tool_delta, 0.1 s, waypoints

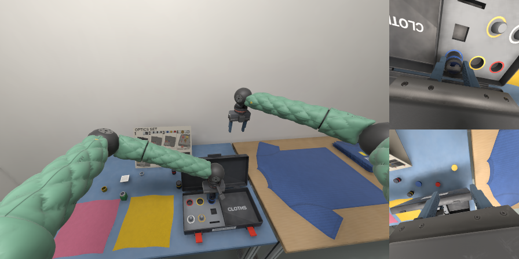R 249 482 717, 0 100 0, 100 0 10, 69. L 97 766 463, -1 100 0, -99 -1 -10, 37. Base. Camera 836, 0 56 83, 100 0 0

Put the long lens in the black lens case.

R500500500500500500500 L500500509501500501490 B500500500
